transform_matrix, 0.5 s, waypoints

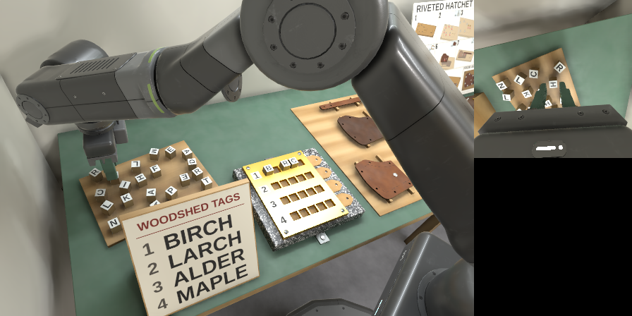R 718 202 55, 0 0 -100, 85 -53 0, 26. Base. Camera 300 381 554, 37 -57 -74, -76 -64 10
matrix: 0.530 0.848 -0.002 0.718 0.848 -0.530 -0.001 0.202 -0.002 -0.001 -1.000 0.055; gripper: 0.026
base: 0.000 0.000 0.000

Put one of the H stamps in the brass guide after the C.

matrix: 0.538 0.843 -0.002 0.718 0.843 -0.538 -0.002 0.202 -0.003 -0.001 -1.000 0.032
